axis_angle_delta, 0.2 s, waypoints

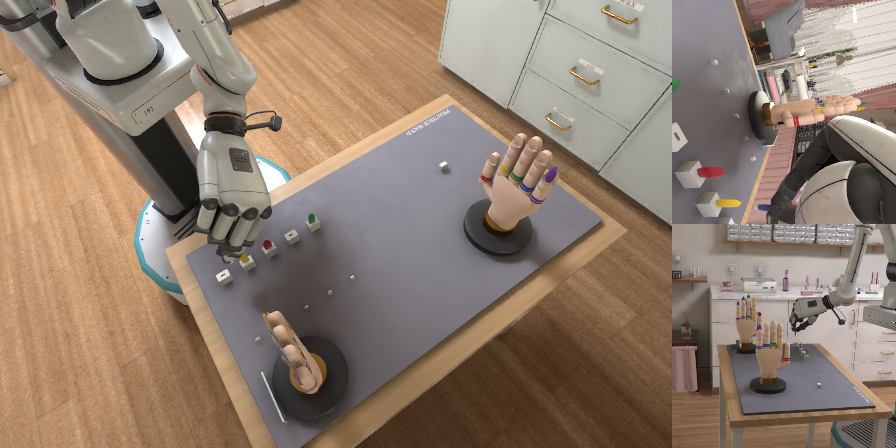R 520 -172 827, -6 -67 -74, 95 -26 16, 0, tips 22 57 176, 23 74 178, 9 62 91, -14 59 81, -31 59 74. Base. Camera 884 -257 1373, -38 37 -85, 79 61 -8

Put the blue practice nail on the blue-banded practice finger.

position: 3.5 3.3 2.1; rotation: 0.28 0.20 0.94 7.4; thumb: 0.2 1.8 -0.6; index: 0.3 -1.6 -0.6; middle: 0.0 0.2 -0.2; ring: -0.1 0.2 -0.2; little: 0.0 0.1 -0.2
base: 0.0 0.0 0.0
